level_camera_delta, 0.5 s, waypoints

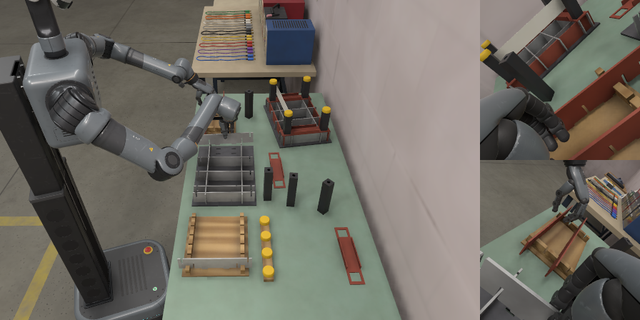R -68 910 1249, -1 100 2, -9 -2 100, 0, tips 17 38 123, 24 53 126, 6 54 124, -13 53 121. L -170 960 1562, 0 100 0, -100 0 0, 30, tips 17 -24 124, 26 -70 125, 6 -70 125, -15 -70 121. Base. Camera 1044, 0 64 76, 100 1 0

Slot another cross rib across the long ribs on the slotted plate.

R501517528501500500501t503526488i498482492m500497498r500496498 L499499499500500500501t500500500i500499500m500500500r500500500 B500500500
